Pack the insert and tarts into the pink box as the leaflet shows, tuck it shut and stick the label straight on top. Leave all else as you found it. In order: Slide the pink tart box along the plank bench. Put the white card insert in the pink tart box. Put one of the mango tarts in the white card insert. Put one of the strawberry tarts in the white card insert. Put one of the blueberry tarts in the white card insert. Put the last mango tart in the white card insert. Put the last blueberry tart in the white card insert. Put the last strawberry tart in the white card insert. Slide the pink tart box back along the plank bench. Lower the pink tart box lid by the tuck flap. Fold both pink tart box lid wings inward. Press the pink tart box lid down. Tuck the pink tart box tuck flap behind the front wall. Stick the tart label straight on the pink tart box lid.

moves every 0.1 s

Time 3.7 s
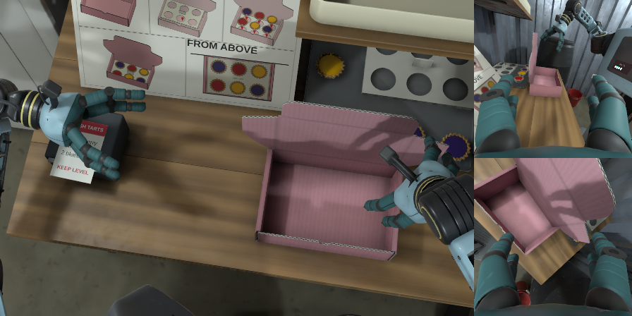C572 R560753323498590543568470567112t519434631i519566631m481566631r481434631e591717230 L450760347596507474475484405112t519566631i519434631m481434631r481566631e385785291

R499499499 L499499499
R500497499 L499497499
R500491499e500492501 L499491499e500492500
R500483499e500483500 L500483499e500483500
R499475499e500476501 L500475499e500476501
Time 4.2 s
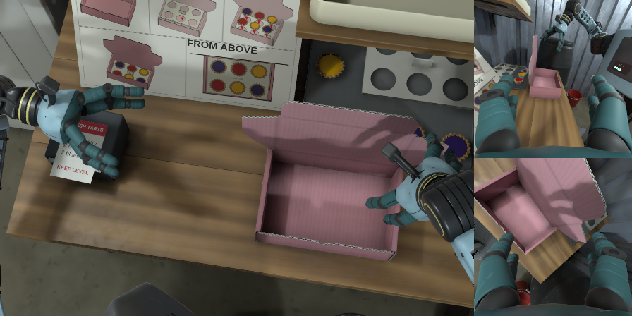C572 R561749323498590543568470567112t519434631i519566631m481566631r481434631e591714230 L450756347596507474475483405112t519566631i519434631m481434631r481566631e385782292

R499470498e501475502 L500470498e500474502
R499471498e501476502 L499471498e500475501
R499473499e501476501 L499473499e500475501
R499476499e500476501 L499476499e500476500
R500476499e500476501 L499477499e500476500
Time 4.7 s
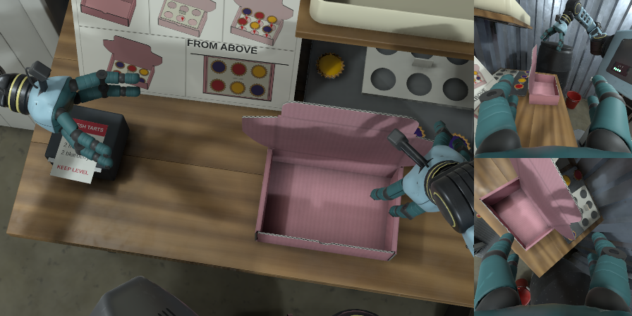C572 R560737323498590543568470567112t519434631i519566631m481566631r481434631e591703230 L450744347596507474475484405112t519566631i519434631m481434631r481566631e385771292

R500476499e500476500 L500477499e501476500
R500476499e500476500 L500476499e501476500
R499480499e500476500 L500480499e501477499
R499487499e500481499 L499487498e500483498
hold
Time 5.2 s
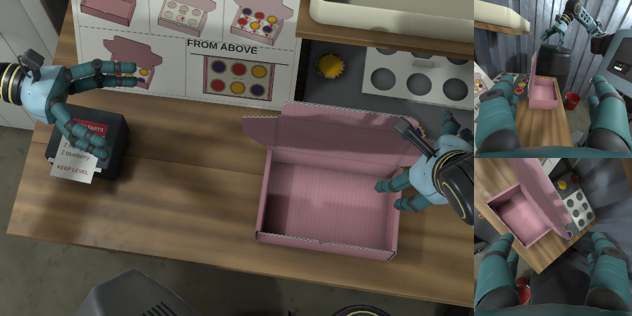C572 R560729323497590543568470567112t519434631i519566631m481566631r481434631e591693230 L450736347596507474475483405112t519566631i519434631m481434631r481566631e385761292

hold
hold
Rt500502500i500498500m500498500r500502500 L503502498501500501500t500498500i500503500m500503500r500497500
Rt500512500i500488500m500488500r500512500 L509506495502500503500t500488500i500512500m500512500r500488500
L518513489503500506500t500488500i500512500m500512500r500488500
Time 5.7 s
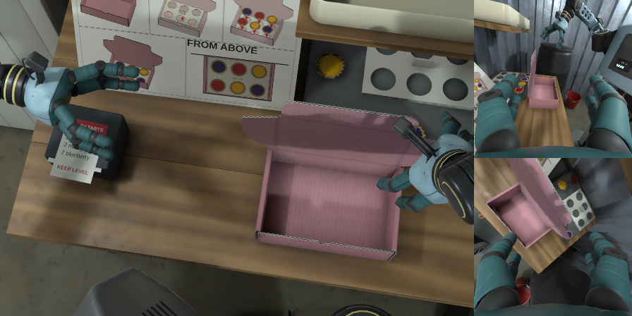C572 R560729323498590543568470567102t519442632i519559632m481559632r481441632e591692230 L452737346596510474475484404102t519559632i519441631m481441631r481559632e385761291

Rt500511500i500489500m500489500r500511500 L527519483503500509500t500489500i500511500m500511500r500489500
Rt500511499i500490499m500490499r500510499 L536525478505500513500t500489500i500511500m500511500r500489500
Rt500511500i500489500m500489500r500511500 L542528475506500515500t500489500i500511500m500511500r500489500
Rt500511500i500489500m500489500r500511500 L545530473506499516500t500489500i500511500m500511500r500489500
Rt500512500i500488500m500488500r500512500 L546531473506499516500t500489500i500511500m500511500r500489500
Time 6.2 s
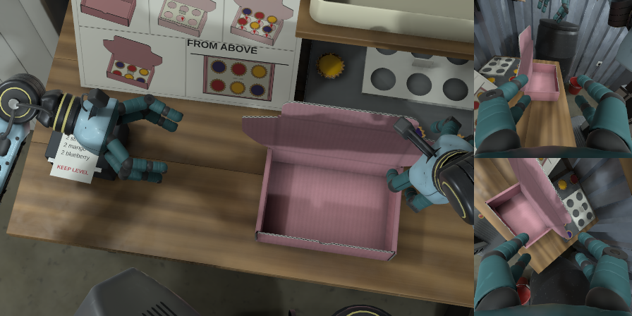C572 R561729323498590543568470567069t519459631i519543631m481543631r481457631e591692230 L470750336592531476479487403069t519542631i519457631m481457631r481543631e386764288

Rt500512500i500489500m500489500r500511500 L546531472507500516500t500489500i500511500m500511500r500489500
Rt500511500i500489500m500489500r500511500 L546531472507500516500t500489500i500511500m500511500r500489500
Rt500505500i500490500m500490500r500510500 L546531472507500516500t500490500i500512500m500512500r500488500
Rt500504500i500495500m500495500r500505500 L546532472506499516500t500495500i500505500m500505500r500495500
L546532473506499516500t500496500i500506500m500506500r500494500e524504509
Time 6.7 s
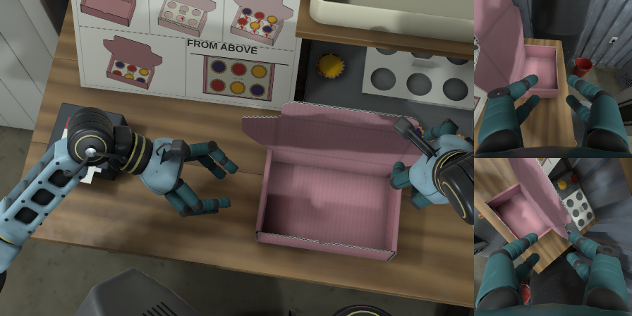C572 R561729323498590543568470567044t519471631i519530631m481530631r481470631e591692230 L490765324581555481482492402041t519528631i519470632m481470632r481530632e391766289

Rt500508499i500491498m500491498r500509498 L547532475506499516500t500496499i500506499m500506499r500494499e530503511
Rt500501500i500498500m500498500r500502500 L548532477507500515500t500490497i500514496m500514496r500486496e535502512
Ri500499500m500499500r500501500 L549533479507500515500t500500499i500501500m500501500r500499500
L548533482506500514500t500503501
L547532485506499513500
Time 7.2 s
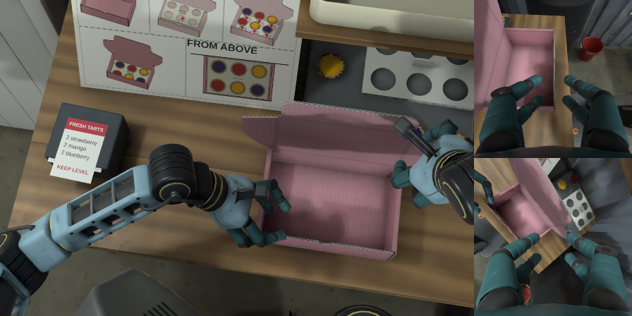C572 R561729323498590543568470567039t519473631i519527631m481527631r481473631e591692230 L512781315566574486483497402033t519525631i519476631m481476631r481524631e407766294

L539527489505499510500
L530521492504499507500i500499500m500499500r500501500
L517512495
L508506497501500502500
hold
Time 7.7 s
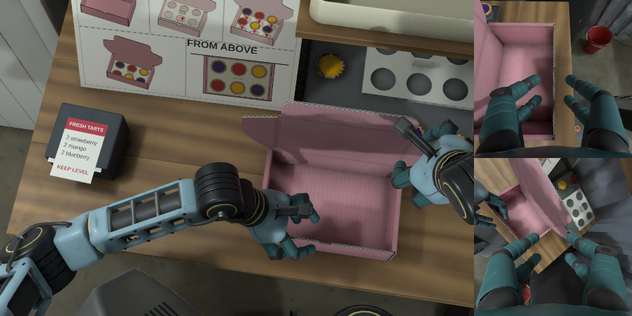C572 R561729323498590543568470567039t519472631i519527631m481527631r481473631e591692230 L522788312560580490483500401036t519526631i519474631m481474631r481526631e418765296

hold
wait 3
R498499498 L499499498
R498499497 L498499498
hold
hold
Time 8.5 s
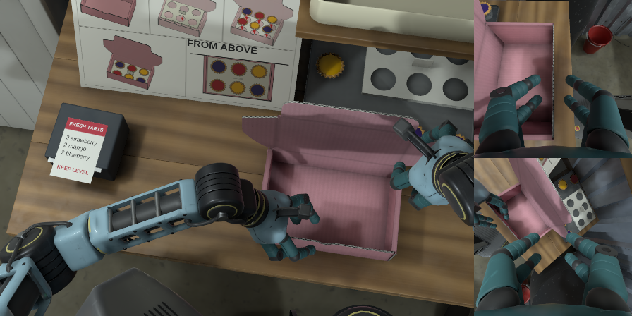C572 R560729323498590543568470567039t519472631i519527631m481527631r481473631e591692230 L522788312560580490483500401036t519526631i519474631m481474631r481526631e418765296

hold
hold
L499507499t500494500i500505500m500505500r500495500
L499515498e500506493
L499524498t500494500i500505500m500505500r500495500e499509491
L499528499t500494500i500505500m500505500r500495500e499508491
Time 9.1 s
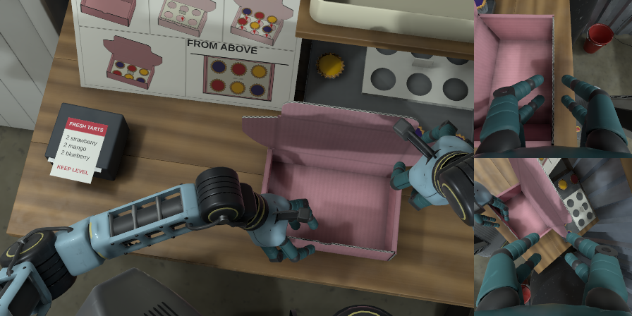C572 R560729323498590543568470567039t519472631i519527631m481527631r481473631e591692230 L522794312559580490483500401025t519520631i519479631m481479631r481521631e418767294

L499525499t500494500i500505500m500505500r500495500e499506493
L498519499t500494500i500505500m500505500r500495500
R499499499 L499511499t500494500i500505500m500505500r500495500
L499506499t500494500i500505500m500505500r500495500
Lt500494500i500505500m500505500r500495500
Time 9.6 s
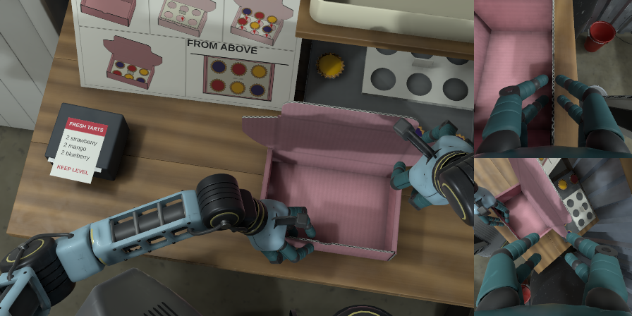C572 R560729323498590543568470567039t519472631i519527631m481527631r481473631e591692230 L522801312560580490483500401008t519510631i519486631m481486631r481514631e417769292

L499500499t500494500i500505500m500505500r500495500
Lt500495500i500505500m500505500r500495500
L497499500t500500499i500505500m500505500r500495500
L490499500i500501500m500501500r500495500
L481499501t500497499i500502499m500502499r500499499
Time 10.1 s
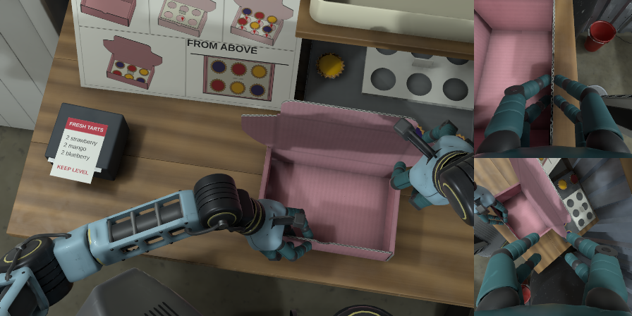C572 R561729323497590543568470567039t519472631i519527631m481527631r481473631e591692230 L520801312560580490483500401002t519508631i519490632m481490632r481507631e416769292

L470499501t500488495i500512494m500513494r500489494
L462499502500499500500t500481491i500523487m500524486r500478487
L455500502t500478487i500529481m500532480r500473482e463502490
L451500503500498500500t500479488
L449500502500496501500m500530481r500475483
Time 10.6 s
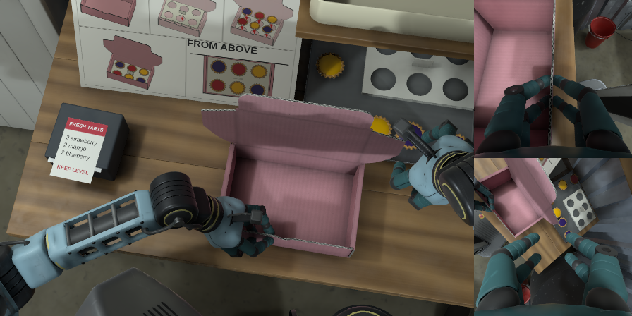C572 R560729323497590543568470567039t519472631i519527631m481527631r481473631e591692230 L502801314560579492485501401000t519505631i519492631m481492631r481504629e401769289

L448500503500495501500
L451500502499493500500
L454500503499491500500
L460500502499488500500
L467500502500487501500
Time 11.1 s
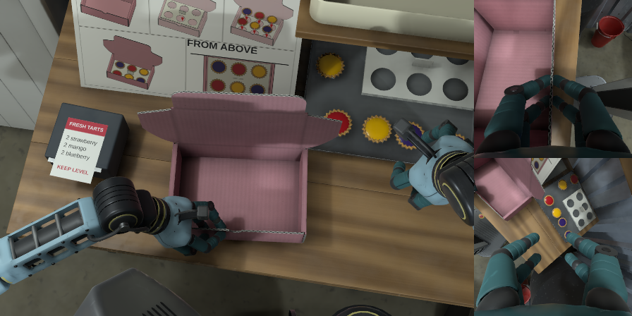C572 R560729323497590543568470567039t519472631i519527631m481527631r481473631e591692230 L482801316561580500499500400000t519505631i519492631m481492631r481504629e382767281

L475500502500485500500e481499480
L482500501500484500500
L489500501499483500500
L494500501500484500500
L498500501500486500500
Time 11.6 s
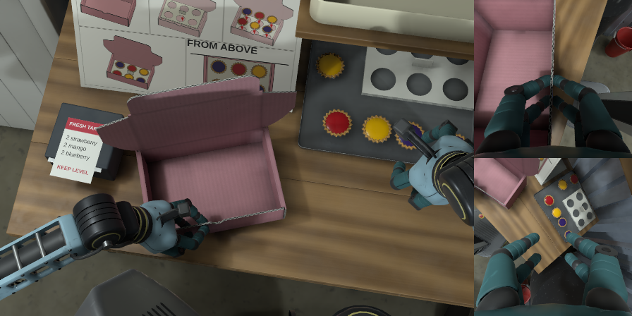C572 R560729323498590543568470567039t519472631i519527631m481527631r481473631e591692230 L475801317559580514523500403000t519505631i519492630m481492631r481504629e376767274

L500500500500488500500
L501500500500492500500
L500500499
hold
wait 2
R498500500500499499500
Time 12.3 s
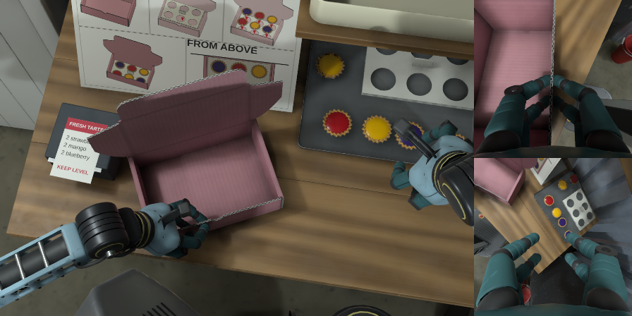C572 R560729323498590543568470567039t519472631i519527631m481527631r481473631e591692230 L476801318557580520532501405000t519505631i519492630m481492631r481504629e377768272

R495501503500495497500
R490504509499489494500
R484507514499483491500
R477510520499478490500e513501542
R471514524500473490500e514507550
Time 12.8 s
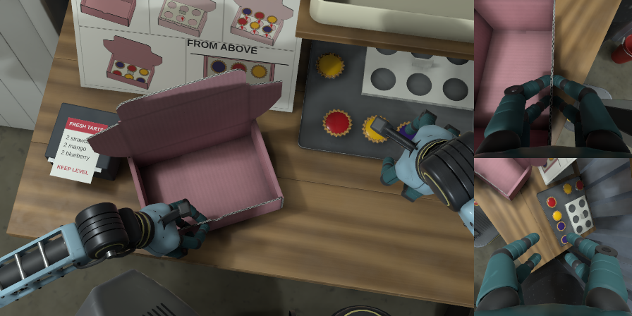C572 R556731328499591541551465578039t519472631i519527631m481528631r481472631e595692240 L476801318557580520532501405000t519505631i519492631m481492631r481504629e377768272

R465517526501469491500e514516556
R461520527503468494500e512528558
R458522527504468498500e510542557
R461524526506471502500e505556551
R467525525507476505500e501568539 Le499500500
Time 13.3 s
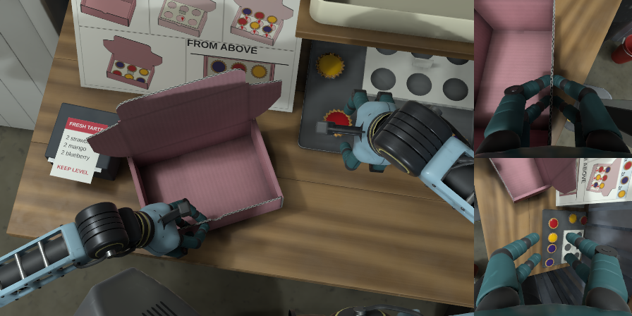C572 R539740340486590541507460591039t519472631i519528631m481528631r481472631e600706265 L476801318557580520532501405000t519505630i519492631m481492631r481504629e377768272

R479527523508482508500e496576523 Lt500480489i500529481m500530480r500476484
R494531520507490509500e491580506
R513537516506499509500e485581488
R530543509504506507500e481576472
R544549501501512504500e478565459
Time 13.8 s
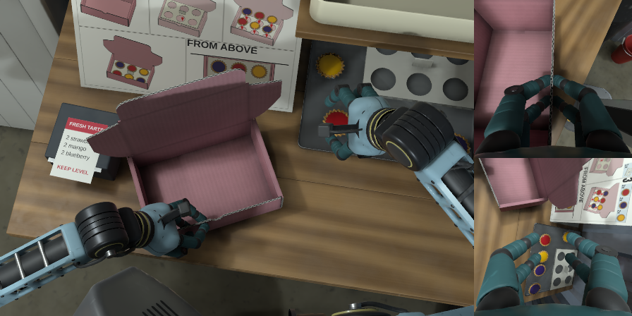C572 R538755350469583546500451587039t519472631i519528631m481528631r481472631e596741267 L476801318557580520532501405000t519505631i519492631m481492631r481505629e377768272

R554553491498515501500e477551452
R557553482495517498500e477538450
R556549474493516496500e479526453
R550542471493515495500e481517459
R540533473494512495500e485510467
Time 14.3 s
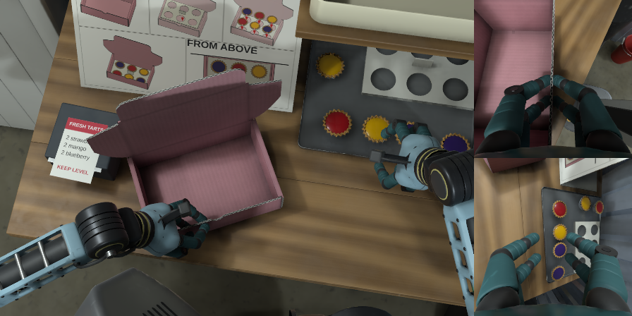C572 R563778342480586547520457588039t519472631i519528631m481528631r481472631e585758246 L476801318557580520532501405000t519505631i519492631m481492631r481505629e377768272

R526522480495508495500e491505479
R513511489
hold
hold
R499499499
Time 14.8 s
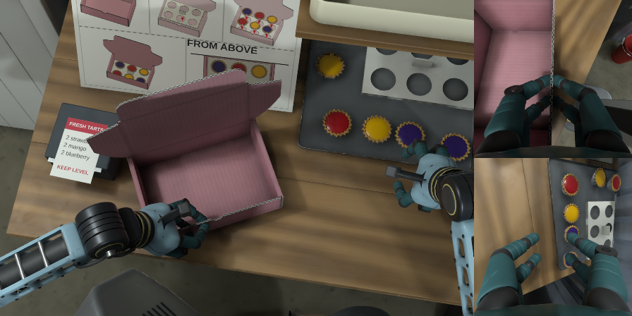C572 R570784337487589544524460588039t519472631i519528631m481528631r481472631e583760240 L476801318557580520532501405000t519505631i519492631m481492631r481505629e377768272

hold
Lt500482490i500527483m500528482r500478486
R500501503 Lt500492496i500513494m500513494r500490495
R501503510 Lt500501500i500499500m500499500r500501500
R503507521500501500500 Lt500503500i500497500m500497500r500502500
R504511532 L500499499t500504500i500496500m500496500r500504500
